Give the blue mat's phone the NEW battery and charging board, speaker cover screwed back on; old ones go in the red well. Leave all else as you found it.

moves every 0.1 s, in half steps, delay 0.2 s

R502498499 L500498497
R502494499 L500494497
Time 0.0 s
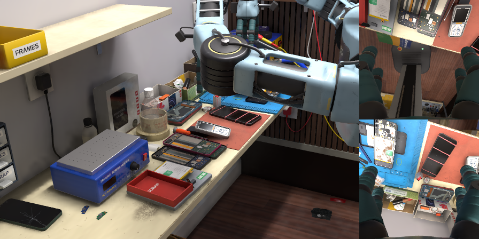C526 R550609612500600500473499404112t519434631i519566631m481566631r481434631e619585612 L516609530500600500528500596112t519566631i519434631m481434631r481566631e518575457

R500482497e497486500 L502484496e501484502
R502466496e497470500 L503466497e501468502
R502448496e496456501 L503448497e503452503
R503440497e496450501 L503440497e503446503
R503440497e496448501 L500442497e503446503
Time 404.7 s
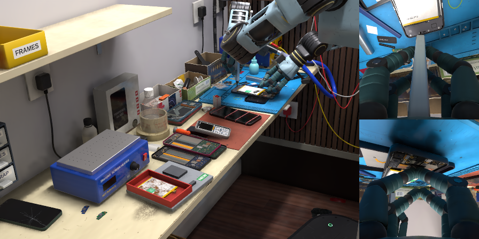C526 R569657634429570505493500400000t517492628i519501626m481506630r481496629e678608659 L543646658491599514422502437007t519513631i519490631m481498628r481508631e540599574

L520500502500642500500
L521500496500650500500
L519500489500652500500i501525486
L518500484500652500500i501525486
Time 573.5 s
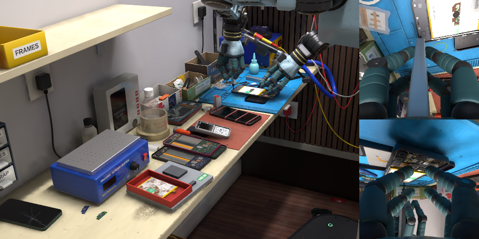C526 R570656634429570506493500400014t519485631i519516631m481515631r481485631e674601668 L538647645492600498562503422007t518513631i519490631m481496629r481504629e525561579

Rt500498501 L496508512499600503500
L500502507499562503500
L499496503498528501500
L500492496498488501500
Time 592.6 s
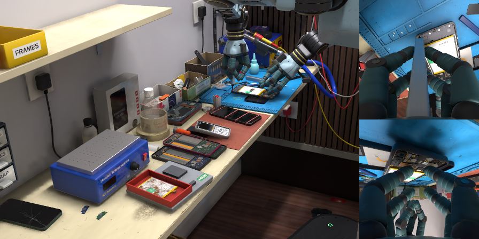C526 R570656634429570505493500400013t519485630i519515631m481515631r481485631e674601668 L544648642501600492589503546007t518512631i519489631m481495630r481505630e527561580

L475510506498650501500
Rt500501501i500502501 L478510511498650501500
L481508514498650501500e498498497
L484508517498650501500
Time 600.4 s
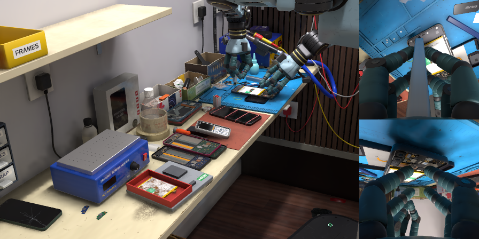C526 R570656634429570506493500400014t519485631i519515631m481515631r481485631e674601668 L546647646500600493593502537007t518512630i519489631m481495630r481505630e530562583

L476512503498650501500
Ri500507503 L477512509498648501500
L479512512498648501500
L484512517498648501500i499526486
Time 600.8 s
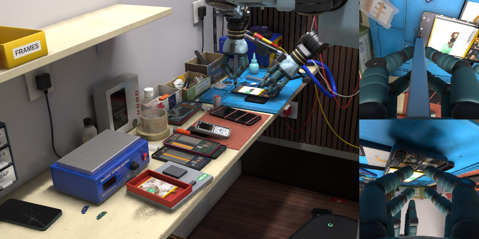C526 R570656634429570506493500400014t519485631i519515631m481515631r481485631e674601668 L542647646494600495589503454007t518512630i519489631m481495630r481505630e528562582

L488512519498646501500
L493512519498626501500
L495510515498600501500e503500501
L497504511498562501500
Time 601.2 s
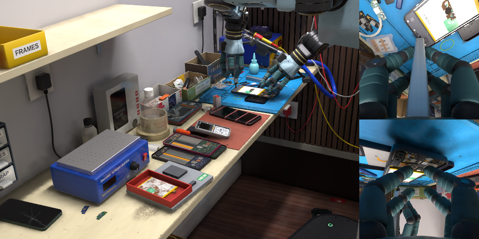C526 R570656634429570505493500400014t519484631i519514631m481515631r481485631e674601668 L539647650492600500526502404007t518512630i519489631m481495630r481505630e528563581

Ri500508503 L499498505499528503500
Rt501497501i500508502 L499494498501486502500
L499492491501452502500
L502492485500410500500
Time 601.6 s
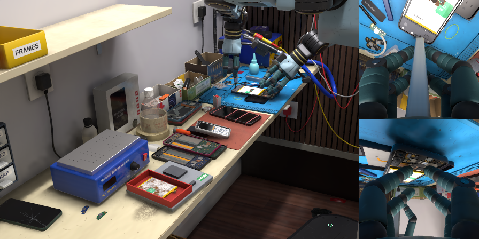C526 R570656634429570505493500400014t519484631i519515631m481515631r481485631e674600668 L539647651493600502492502400007t518512631i519489631m481495630r481505630e528562581

Rt501497502 L508494479500378500500
L513498478500358500500
L516500481500350500500
L518500484500348500500
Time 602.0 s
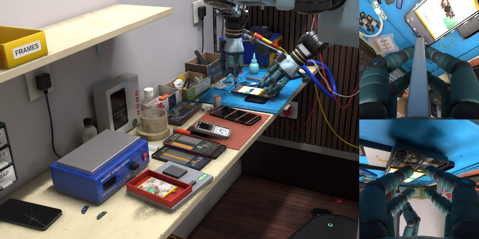C526 R570656634429570505493500400014t519485631i519516631m481515631r481485631e674600668 L540646649492600499543502410007t518512631i519489631m481495630r481505630e528561581

L521502488502348499500e505498509
Rt501495501i500506502 L521502492502348499500
L523500500500346500500
L522498505500346500500
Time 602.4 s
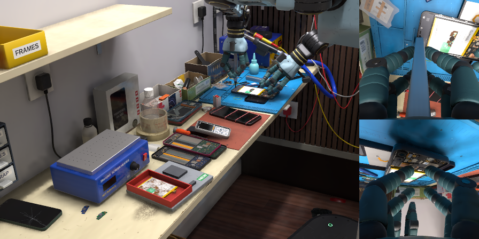C526 R570656634429570506492501400014t519486631i519516631m481515631r481485631e674601668 L543646646496600494597502474007t518512631i519489631m481495630r481505630e528561582

L522498510500346500500
Ri500506502 L520500514500348500500
L515500517502348499500
L511500519502348499500
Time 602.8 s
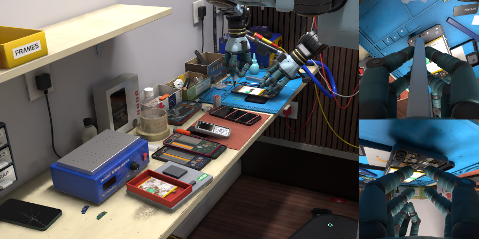C526 R570656634429570505493500400014t519485631i519515631m481515631r481485631e674601668 L547646647502600493581502558007t518512631i519489631m481495630r481505630e529561583

L505498520502346499500
L500498523500346500500
L496498524500346500500e506490506
L491498524500348500500i499526485e507488508
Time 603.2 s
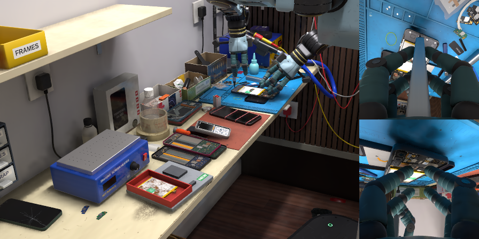C526 R570656634429570505493500400014t519485631i519515631m481515631r481485631e674601668 L549646650507600498507501600007t518512631i519489631m481495630r481505630e530561583

L485498518502348499500i499526485e503482505
L481500514502348499500i499526485
L477500509502346499500i499526485
L477500505500346500500i499526485
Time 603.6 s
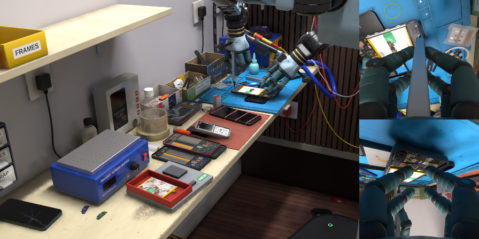C526 R570656634429570505493500400014t519485631i519515631m481515631r481485631e674601668 L548646654506600504428501569007t518512631i519489631m481495630r481505630e530560584

L476500498500346500500i499526485
L476498496500346500500i499526485
L478500490502354499500i499526485
L483504492500396500500i499526485
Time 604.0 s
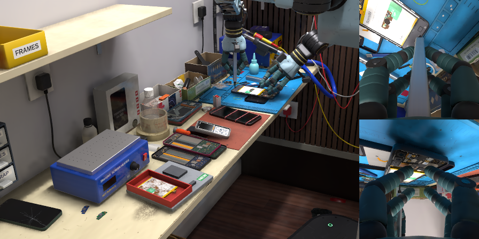C526 R570656634429570505493500400014t519485631i519515631m481515631r481485631e674601668 L544646656501600508401501489007t518512631i519489631m481495630r481505630e531556584

Ri500505502 L491508494500444500500i499526485
L496512498i499526485
L500516500i499526485
L500512500i498526485
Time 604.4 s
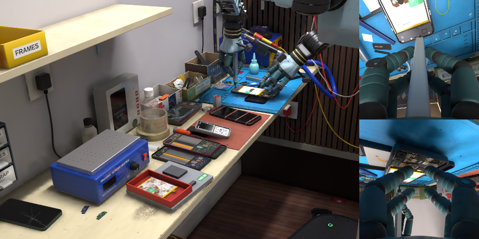C526 R570656634429570505493500400014t519485631i519515631m481515631r481485631e674601668 L541647655496600507422502437007t518512631i519489631m481495630r481505630e532554585

L499510498500500500500i498526486
Rt500497501 L499510498i498526486
Li498526486
L499510498500500500500i498526486
Li498526486
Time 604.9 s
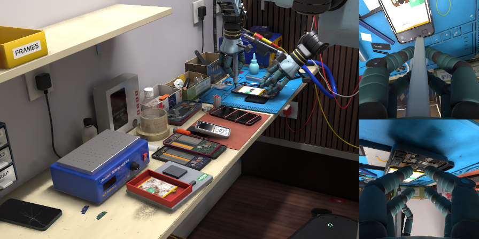C526 R570656634429570506493500400014t519484631i519515631m481515631r481485631e674601668 L541647655496600507423502436007t518512631i519489631m481495630r481505630e532554585

L501510502500514500500i498526486
Rt501498501 L505510504500536500500i498526486
L510510508500570500500i498526486
Ri500506502 L516510507500604500500i498526486
L522510505501630502500i498526486
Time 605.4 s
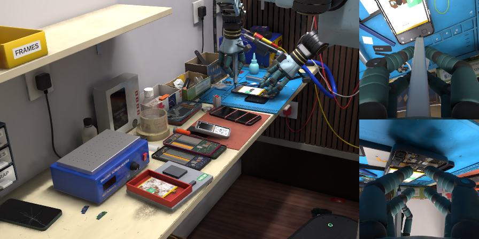C526 R570656634429570505492500400014t518484631i519515631m481515631r481485631e674601668 L542647655498600506416501445007t518512631i519489631m481495630r481505630e532555585

L523510500503642501500i498526486
L525510494502648499500i498526486
L522510489502648499500i498526486e496518498
L520510483502650499500i498526486
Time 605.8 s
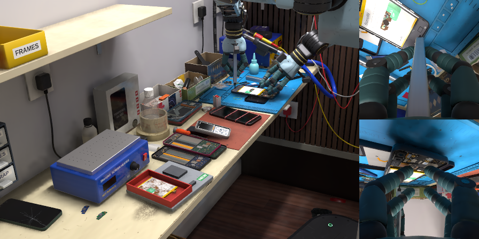C526 R570656634429570505493500400014t518485631i519515631m481515631r481485631e674601668 L545647656502600506401501513007t518512631i519489631m481495630r481505630e532558585

L518510480502650499500i498526486
Rt501498500 L513510476500650500500i498526486
L508510474500650500500i498526486
L502510473499650498500i498526486
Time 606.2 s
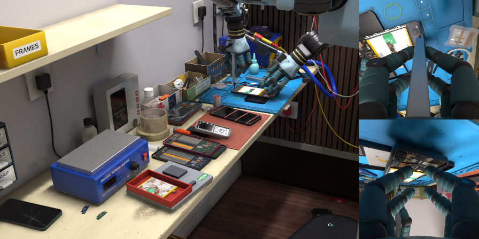C526 R570656634429570505493500400014t518485631i519515631m481515631r481485631e674601668 L549647653506600503444501583007t518512631i519489631m481495630r481505630e531560584

Rt501499501 L498510473499650498500i498526486
L492510475499650498500i498526486
L485510476499650498500i498526486
Ri500505502 L482508478499648498500t501485494i498526486
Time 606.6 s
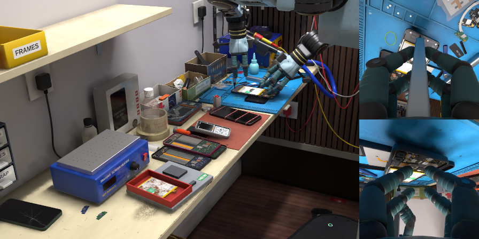C526 R570656634429570505493500400015t519484631i519515631m481515631r481485631e674601668 L549647649506600497525502597007t518512631i519489631m481495630r481505630e530562583

L480508482500648500500i498526486e495498496
L477508486498648501500i498526486
L474508492498650501500i498526486
L473506498497650499500i498526486
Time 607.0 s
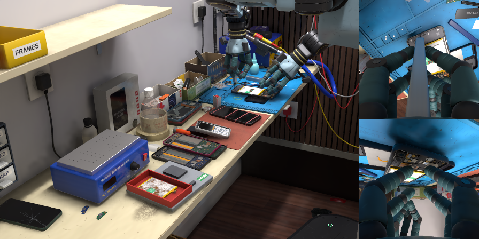C526 R570656634429570506492500400015t519485631i519515631m481515631r481485631e674601668 L546647646501600494589502546007t519513631i519490631m481495630r481505630e529562582

Rt501499500 L473506502497650499500i498525486
L474506507498650501500i498525486
L477508512500650500500i498525486
L482508516500650500500t500484493i498525486
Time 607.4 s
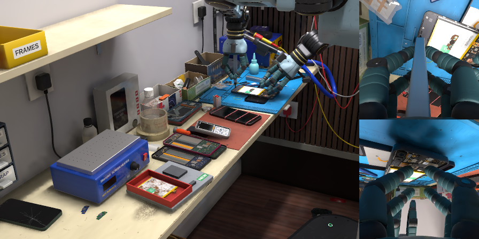C526 R570656634429570506493500400015t519485631i519515631m481515631r481485631e674601668 L542647646496600494593502464007t519513631i519490631m481495630r481505630e528562582

Rt500500501i500504502 L486508520498648501500i498525486
L491508520499636503500i498525486
L495510519499614503500i498525486e506504506
L497506514500580500500i498525486e503498501
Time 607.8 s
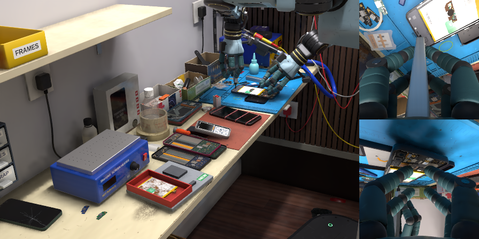C526 R570656634429570505493500400015t519485631i519515631m481515631r481485631e674601668 L539647649493600499535502406007t519513631i519490631m481495630r481505630e527563581

L500498507500546500500i498525486
Rt501500500 L500494500500508500500i498525486
L501490495501472502500i498525486
L502490487501432502500i498525486
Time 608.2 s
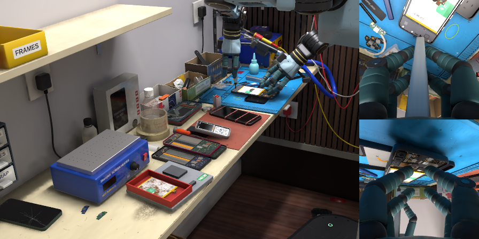C526 R570656634429570505492500400014t518485632i519515631m481515631r481485631e674601668 L539647651493600502492502400007t519513631i519490631m481495630r481505630e528562581

L503492482500392500500i498525486
L507496477500366500500i499525486
L513498478500352500500i499525486
L516500481500348500500i499525486
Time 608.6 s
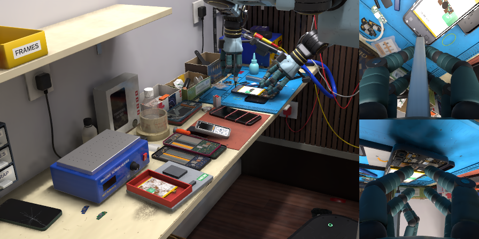C526 R570656634429570505493500400014t518485631i519515631m481515631r481485631e674601668 L539646649493600500533502406007t519513631i519490631m481495630r481505630e527561581

Rt501500500i500503501 L519500486500348500500i499525486
L523500491500346500500i499525486e507500508
L526500496500346500500i499525486e508498509
L527500502500346500500i499525486e509494506
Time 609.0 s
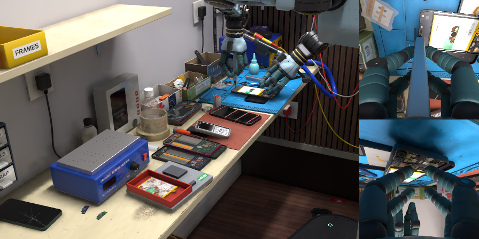C526 R570656634429570505493500400014t518485631i519516631m481515631r481485631e674601668 L542646646495600494593502464007t519513631i519490631m481495630r481505630e528561581

L525500506500348500500
L522500510502348499500
Rt501499499 L519502512502348499500
L515500517502348499500
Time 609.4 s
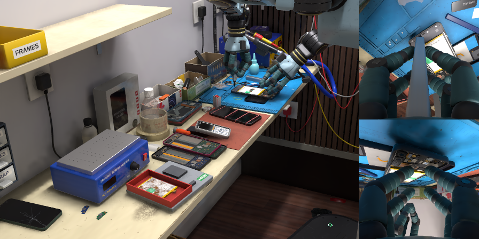C526 R570656634429570505493500400014t519485631i519516631m481515631r481485631e674601668 L546646646502600493587502549007t519513631i519490631m481495630r481505630e529560583

L511500522500346500500
Ri500503502 L506498525500346500500
Rt500501500i500497499m500495498r500504498 L499498526500346500500
Rt500506499i500490497m500489496r500511496 L493498523502346499500
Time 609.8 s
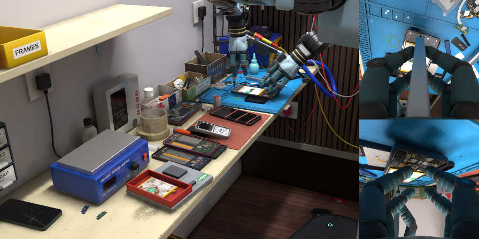C526 R570657634429570505493500400015t519484630i519515631m481515631r481485631e674601668 L549646649506600497518502598007t519513631i519490631m481495630r481505630e530561583

Rt500510497i500483493m500483493r500517493 L488500519502348499500e504484507
Rt500510496i500482492m500485493r500515493 L484500517502348499500
Rt500505498i500491496m500494497r500506497 L482500516500348500500
Rt501493504i500511505m500509503r500491503 L478498511500346500500
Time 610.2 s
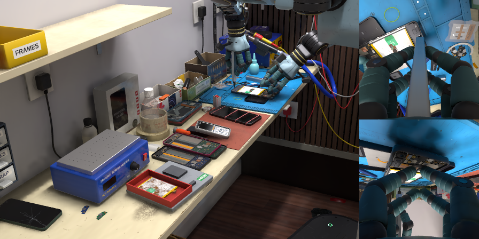C526 R570657634429570506492500400000t518490628i519505627m481506628r481494628e674601668 L548646654506600504436501577007t519513631i519490631m481495630r481505630e530559584

Rt501491504 L474498504500346500500
Rt501491505i500511505 L475498497500346500500
Rt501491504i500511504 L475500494502348499500
Rt501491504i500512504 L480502494500374500500
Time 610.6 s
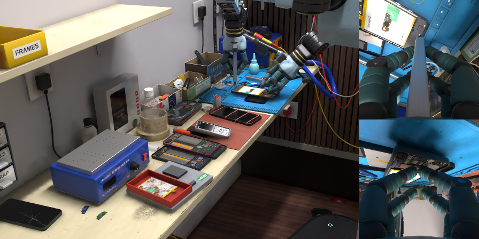C526 R570657634429570506493500400002t518489629i519507628m481512630r481488630e674601668 L545646656501600507400501500007t519513631i519490631m481495630r481505630e531556585

Rt502491503i500511503 L487506494500420500500
Rt502490502i500511503 L493510497
Ri500511503 L498516497500488500500
L499516498
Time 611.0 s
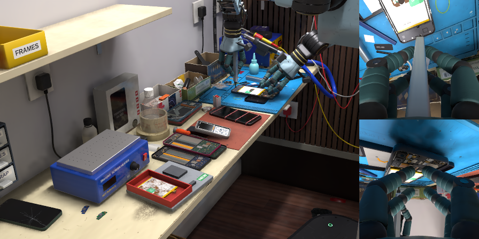C526 R570657634429570506493500400009t518487631i519513630m481514631r481486631e674601668 L541646655497600507421501439007t519513631i519490631m481495630r481505630e532553586

Rt502492502
Ri500509503
hold
hold
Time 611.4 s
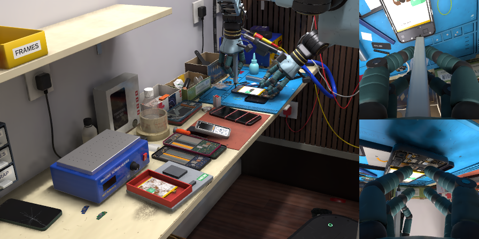C526 R570656634429570506493501400016t519483631i519515631m481515631r481486631e674601668 L541647655497600507423502436007t519513631i519490631m481495630r481505630e533554586

Rt501495502
L499510498500502500500
Ri500507502 L500508500500520500500
Rt501496501 L504508502500544500500
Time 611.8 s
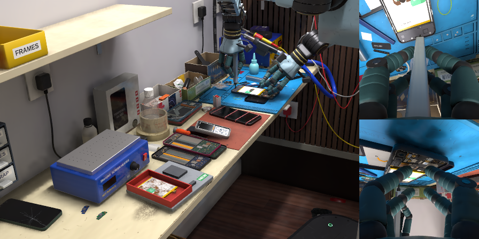C526 R570656634429570506493500400017t519483631i519516631m481515631r481486631e674601668 L541647655497600506423502436007t519513631i519490631m481495630r481505630e533554586

Ri500506502 L510508505500582500500
L518508506500614500500
L523508503503636501500
Rt501497501 L524508497503644501500
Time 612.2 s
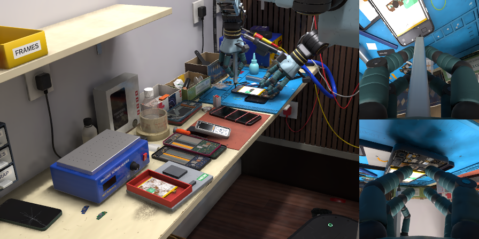C526 R570656634429570505493500400017t519484631i519516631m481515631r481486631e674601668 L542647656499600506408502460007t519513631i519490631m481495630r481505630e532556586

Ri500505502 L524508490503648501500
L523510488500650500500
L520510483500650500500
Rt501498501 L515510479500650500500
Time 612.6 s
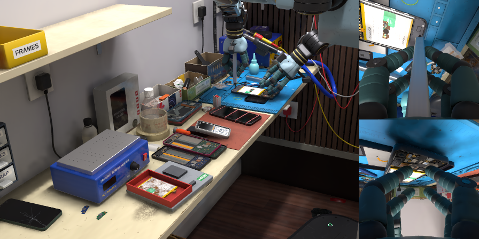C526 R570656634429570505493500400017t519484631i519516631m481515631r481486631e674601668 L547647655504600506408502539007t519513631i519490631m481495630r481505630e531559585

Ri500504502 L512508474500650500500e496510498
L507508473500650500500e495508496
Rt501499501 L501508471500650500500e494506494
L493508474499650498500e494506490
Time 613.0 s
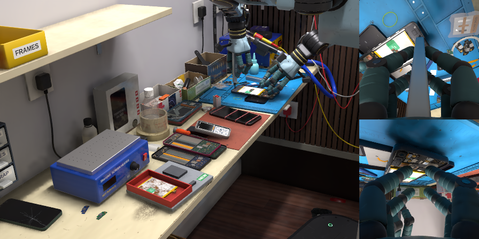C526 R570656634429570505493500400016t519484631i519516631m481515631r481486631e674601668 L550647652506600500468502595007t519513631i519490631m481495630r481505630e531561584

Ri500503502 L489508474499650498500e494506494
L484506474499650498500
Rt501499500 L481506476499650498500
Rt501500500i500503501 L477508481499650498500
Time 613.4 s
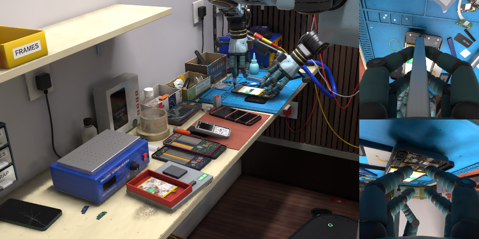C526 R570656634429570505493500400016t519484632i519516632m481515631r481486631e674600668 L549647647504600495550502587007t519513631i519490631m481495630r481505630e530561583

L475508490497650499500
Ri500502501 L473506493498650501500
Rt501501500 L471506499498650501500
L472506503498648501500
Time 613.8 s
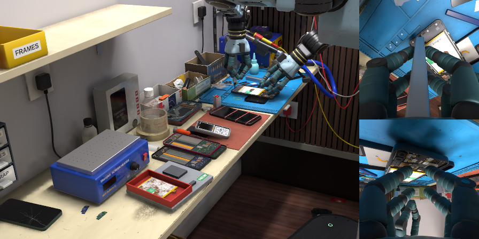C526 R570656634429570505493500400016t519484632i519516632m481515631r481486631e674601668 L545647645499600493598502520007t519513631i519490631m481495630r481505630e528562582

L475508508498648501500e499500498
Ri500501501 L478508514498648501500e502500503
Rt501502500 L479508520498650501500
L484508524498648501500
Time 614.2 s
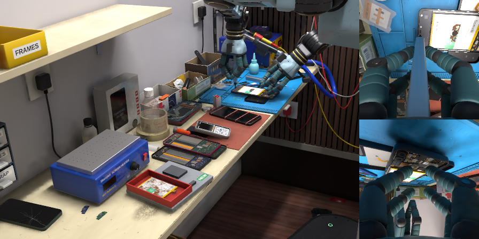C526 R570656634429570505493500400016t519484632i519516632m481515631r481486631e674601668 L540647646494600496580502440007t519513631i519490631m481495630r481505630e527562581

L490508522498632501500
Rt501502499 L494506518499606503500
Ri500499500 L497502511499570503500
L500494504
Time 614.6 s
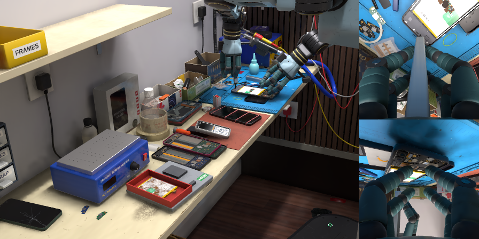C526 R570656634429570505493500400016t519484632i519516632m481515631r481486631e674601668 L538647650494600501513502401007t519513631i519490631m481495630r481505630e528562581

L501490497501496502500
L501490490500460500500
L501492483500418500500
L505496478500384500500t499484493i501525486
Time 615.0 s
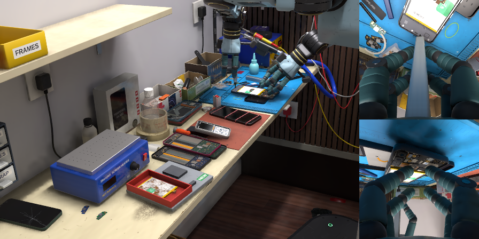C526 R570656634429570505493500400015t519485631i519516631m481515631r481486631e674601668 L538647651493600502496502400007t519513631i519490631m481495630r481505630e527562581

Rt500501500i500498500 L510498478500360500500i501525486
L515498479500350500500i501525486e503492501
L517498482500348500500i501525486e504492502
L521500485500348500500i501525486e505492504
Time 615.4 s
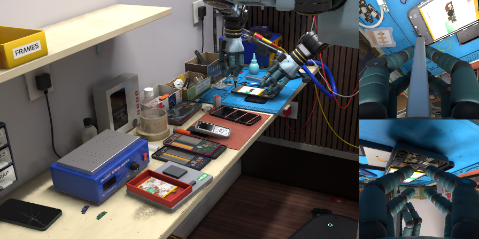C526 R570656634429570505493500400015t519485631i519516631m481515631r481486631e674601668 L539646648493600498557502418007t518513631i519490631m481495630r481505630e527561580

Ri500498500 L523500491500348500500i501525486
L526500496500346500500i501525486
L525500503500346500500i501525486
L524500509500346500500i501525486
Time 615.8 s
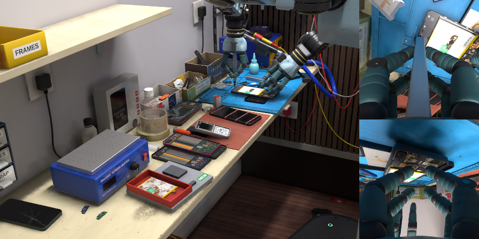C526 R570656634429570505493500400014t518485631i519516631m481515631r481486631e674601668 L543646645497600493600502491007t518513631i519490631m481495630r481505630e528560581

Ri500498500 L522500513500348500500
Ri500497500 L519500516500348500500
L514500519502348499500
L509500523502346499500e506490506
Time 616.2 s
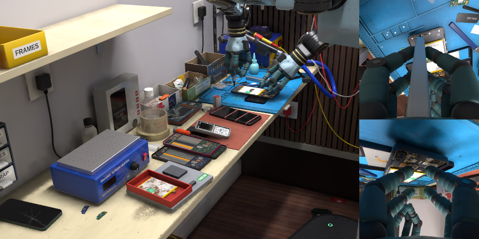C526 R570656634429570505493500400014t518485631i519516631m481515631r481486631e674601668 L547646646503600494570502571007t518513631i519490631m481495630r481505630e529561582

L504500526502346499500e507488508
L499498526500346500500
L492500526500346500500
L487498524500348500500
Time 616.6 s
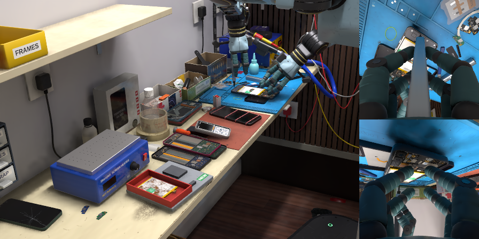C526 R570656634429570505493500400014t518485631i519515631m481515631r481486631e674600668 L549646650507600499490501599007t518513631i519490631m481495630r481505630e530560583

L482500520500348500500
L479500515500348500500
Rt501500501i500497501 L475500508500346500500
L472500503502346499500
